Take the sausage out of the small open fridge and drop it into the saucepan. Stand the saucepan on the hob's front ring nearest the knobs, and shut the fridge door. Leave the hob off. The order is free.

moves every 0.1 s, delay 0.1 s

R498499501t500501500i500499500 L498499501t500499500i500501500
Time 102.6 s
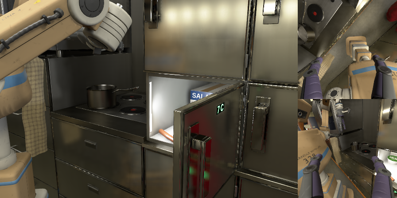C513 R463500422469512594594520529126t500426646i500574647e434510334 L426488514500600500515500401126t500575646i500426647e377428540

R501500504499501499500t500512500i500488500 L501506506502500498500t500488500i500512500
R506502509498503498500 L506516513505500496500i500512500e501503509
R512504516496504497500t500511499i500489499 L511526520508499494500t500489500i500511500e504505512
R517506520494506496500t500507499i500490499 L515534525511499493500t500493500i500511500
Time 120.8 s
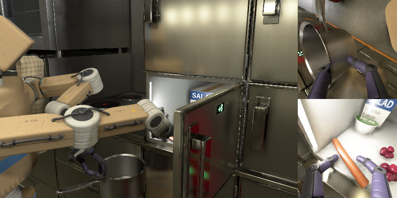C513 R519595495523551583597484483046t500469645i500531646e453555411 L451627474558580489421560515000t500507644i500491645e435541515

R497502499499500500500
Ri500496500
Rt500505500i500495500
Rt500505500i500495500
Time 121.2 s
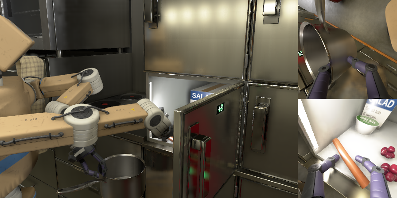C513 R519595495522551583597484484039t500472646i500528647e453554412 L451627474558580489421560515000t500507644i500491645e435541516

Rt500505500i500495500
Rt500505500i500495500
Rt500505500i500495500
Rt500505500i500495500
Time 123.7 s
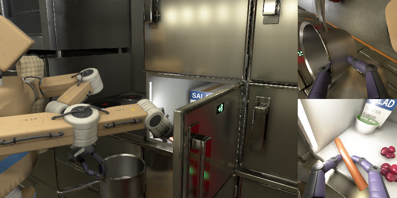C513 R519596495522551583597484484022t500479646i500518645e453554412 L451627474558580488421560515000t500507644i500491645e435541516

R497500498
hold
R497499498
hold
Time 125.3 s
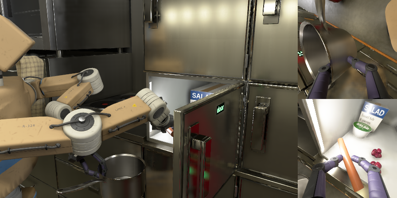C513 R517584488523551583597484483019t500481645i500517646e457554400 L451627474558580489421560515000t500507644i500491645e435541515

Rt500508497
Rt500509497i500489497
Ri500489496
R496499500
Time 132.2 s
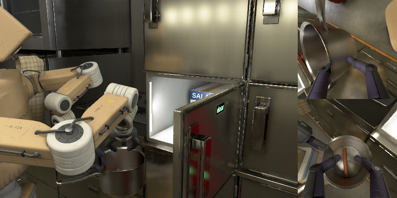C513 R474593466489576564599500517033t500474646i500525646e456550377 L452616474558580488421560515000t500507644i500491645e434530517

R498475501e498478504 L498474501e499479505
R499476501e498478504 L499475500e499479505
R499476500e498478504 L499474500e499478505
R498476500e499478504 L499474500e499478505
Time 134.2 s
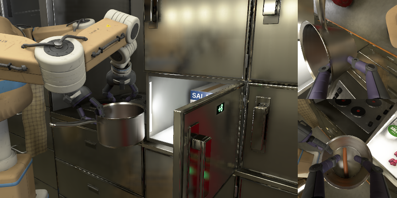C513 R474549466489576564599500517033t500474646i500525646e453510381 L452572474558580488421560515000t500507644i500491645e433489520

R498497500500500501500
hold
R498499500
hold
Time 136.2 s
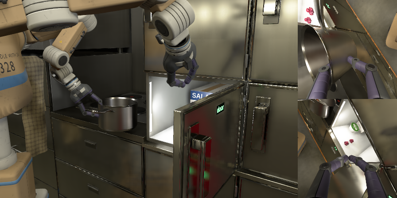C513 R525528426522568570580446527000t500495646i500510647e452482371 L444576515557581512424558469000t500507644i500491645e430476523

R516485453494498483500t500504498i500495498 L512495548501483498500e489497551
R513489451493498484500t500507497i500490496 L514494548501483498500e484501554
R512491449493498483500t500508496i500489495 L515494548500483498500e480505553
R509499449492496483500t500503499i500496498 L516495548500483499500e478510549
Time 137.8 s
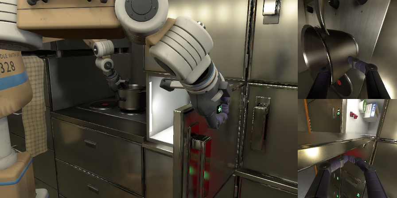C513 R538537379547559565533420550000t500495645i500509646e446490350 L466574574533582547466557425000t500507644i500491645e413482570

hold
hold
hold
hold
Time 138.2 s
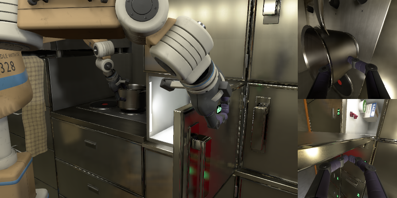C513 R538537379547559565533420550000t500495645i500509646e446490350 L466574575533581549466558426000t500507644i500491645e414482569

R495498501 L499496501
hold
hold
hold
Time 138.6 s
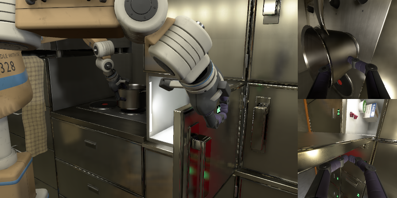C513 R537537379547559565533420550000t500495645i500509646e445490349 L466574575533581549466558426000t500507644i500491645e414482569

R489499505502497503500 L500502499
R481500511504494506500 L502507499
R473500518505490508500 L502508499
R467500524505488510500 L500506499
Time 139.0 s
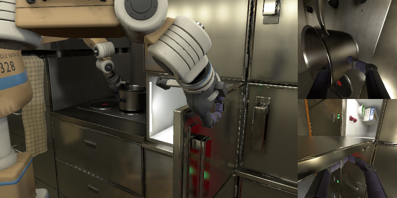C513 R533537382540559570535420549000t500495645i500509646e446489349 L467576575533581549466558426000t500507644i500491645e415484568

R464500530505487512500 L499504499
R464499534505487511500t500506498i500492497 L498505500500500500500t500481490i500527485
R467498537504488510500t500508497i500488495 Lt500493497i500510496
R470499539503489510500 Lt500501500i500499500
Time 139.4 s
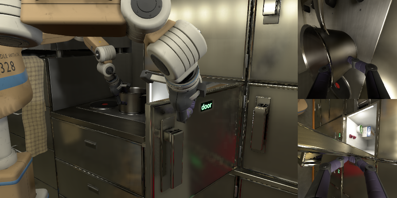C513 R520538393519559579538422549000t500495645i500509646e446488350 L467579575532581548466557426000t500506644i500491645e416486568

R472499542502491509500t500508497i500488495 Lt500504500i500497500
R475499544501492508500 L499500500t500505500i500496499
R479499544500493506500t500508496 Lt500520501i500483500
R482498547500494505500t500505498i500492497 Lt500520501i500480500
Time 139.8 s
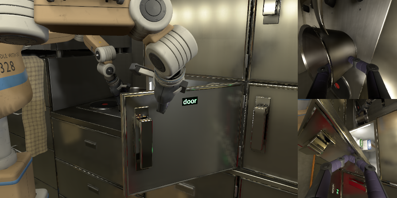C513 R509538411500558582541425553000t500497646i500508646e448488354 L467579575532581548466558426006t500510644i500488646e416486568

R485498548501496504500t500501499i500497499 Lt500514501i500486501
R488499548501498503500 Li500495501
R491499548
R495498548 Li500501500
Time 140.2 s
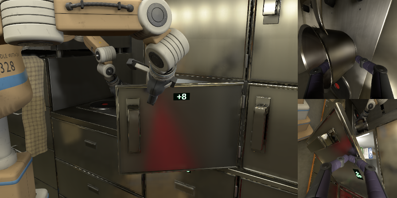C513 R503538431491557582542428555000t500495646i500509646e450490361 L467580575532581549466558426041t500528646i500471646e416486568

R500498548501501499500
R503499549501503498500 L499496500
R506498548500504497500 L498487499
R509498544500505496500 L498475499
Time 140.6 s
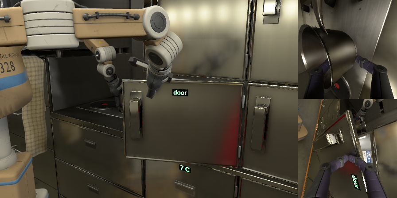C513 R504538455494557582542427554000t500495646i500509646e454492376 L468579575532581549466558426040t500528646i500472647e415485568

R510498539501506495500 L497464498
R510499532501506495500t500502499 L497457496
R510498526500506495500i500497499e499500525 L494457486e496472492
R510498521500505496500e498499524 L491463476499500501500e501469483
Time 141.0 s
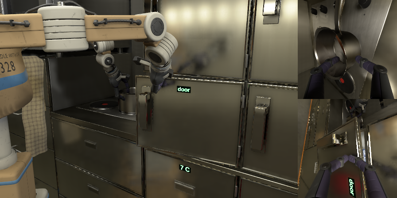C513 R509538471503557582542425551000t500495646i500509646e454493388 L467564574533581548466558426040t500528646i500472647e412475568

R509499516500504497500 L489471468e505470476
R507499510 L488482466499499502500e508476473
R505499508 L490488471e507484477
R504499507500501499500i500499499 L493492480499500501500e505492485
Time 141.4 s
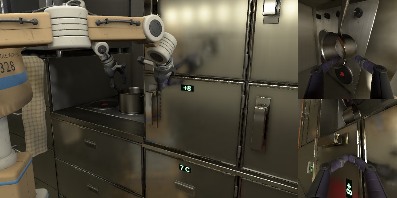C513 R513538478508557582541424549000t500495646i500507646e453493395 L463554562532582547466556425040t500528646i500472647e413465561

R503500506t500503498 L497496491499500501500
R502501503i500503500 L500500499
R498501492t500498498i500510501
R495500478t500486500i500521503
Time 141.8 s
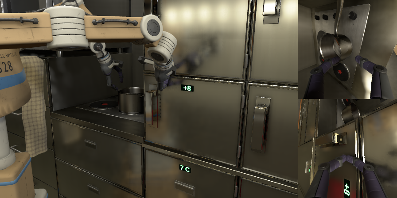C513 R513537478509556582540422549000t500491647i500503644e452493399 L461552556531583547465556425040t500528646i500472647e414463557

R495495463t500478500i500524502
R497490454t500481500i500519501
R498491460
R498494473t500497500i500504500
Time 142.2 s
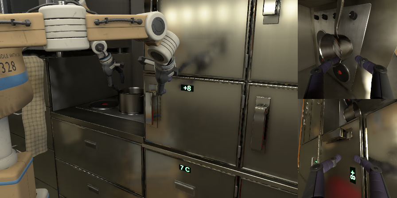C513 R514536463510557582541423549040t500471646i500528647e454492380 L461552557531583546465555424040t500528646i500472647e414462557

R499497486 L499499501
Ri500499500
Rt500501500
hold
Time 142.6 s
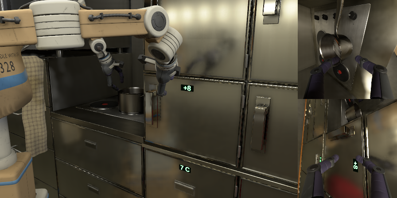C513 R514535458509557582541423549043t500470646i500529647e454492378 L461552557531583546465555424040t500528646i500472647e414462557

hold
Rt500501500
R498499499
R498499498
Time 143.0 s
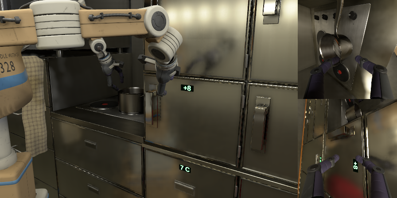C513 R514535458509557582541423549042t500470646i500529647e454492378 L461552557531583546465555424040t500528646i500472647e414462557

hold
hold
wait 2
R498499500
hold
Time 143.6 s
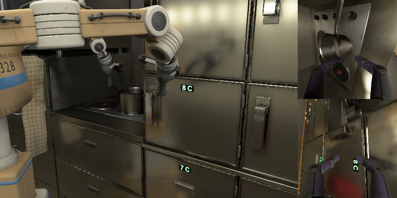C513 R514535458509557582541423549041t500471646i500529647e454492378 L461552557531583546465555424040t500528646i500472647e414462558

hold
hold
hold
hold
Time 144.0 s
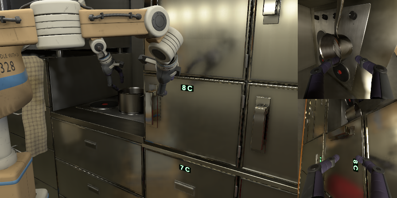C513 R515535458509557582541423549041t500471646i500529647e454492378 L461552557531583546465555424040t500528646i500472647e414462558

hold
hold
hold
hold
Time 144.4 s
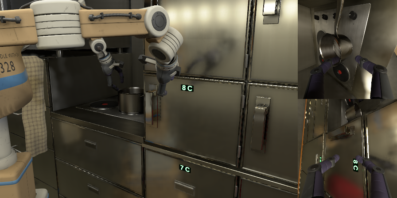C513 R515535458509557582541423549041t500471646i500529647e454492378 L461552557531583546465555424040t500528646i500472647e414462558

done
